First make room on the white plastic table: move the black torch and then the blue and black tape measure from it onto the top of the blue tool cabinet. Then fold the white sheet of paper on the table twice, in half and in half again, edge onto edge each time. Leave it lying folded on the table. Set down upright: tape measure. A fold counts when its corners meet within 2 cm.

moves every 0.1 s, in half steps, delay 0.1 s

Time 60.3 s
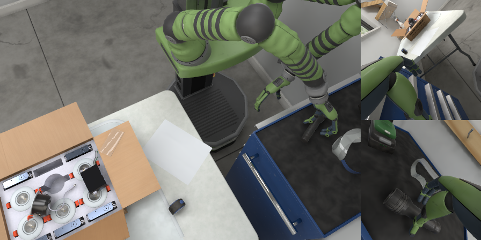C565 R637768364493598482578494437062t515502646i523579644m506579644e549649390 L604802410501596473585513550118t515527641i523390644m506390644e649660431

R476402490497502501500
R446418474497504501500
R416448457495506502500
R395478445495508502500
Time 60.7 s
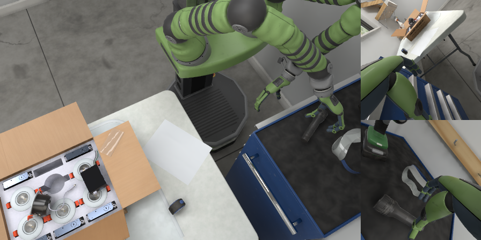C565 R633753362492598481577494437080t515494644i523588644m506588644e540641393 L604802410501596473585514550118t515527641i523390644m506390644e649660431

R388492440493506501500
R388498442493506501500
R388500442493506501500
R388500442493508501500e432484487
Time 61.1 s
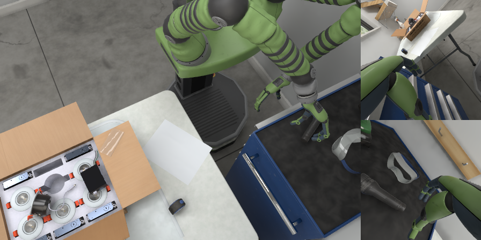C565 R614750352491597477575492434080t515493644i523588644m506588644e527635392 L604802409501596473585514550118t515527641i523390644m506390644e649660431

R388500442493508501500e432488487
R388500442493508501500
R388500442493508501500
R388498442493508501500
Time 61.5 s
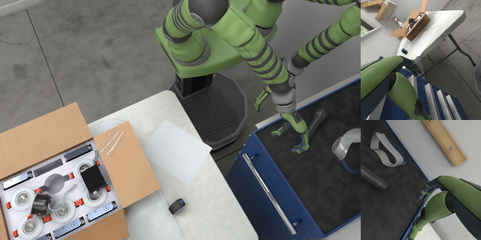C565 R593750340489596474571489431080t515493644i523588644m506588644e514632391 L604802409501596473585513550118t515527641i523390644m506390644e649660431

R390500442493506501500
R390502442493506501500
R390506442493506501500
R390510442495508502500
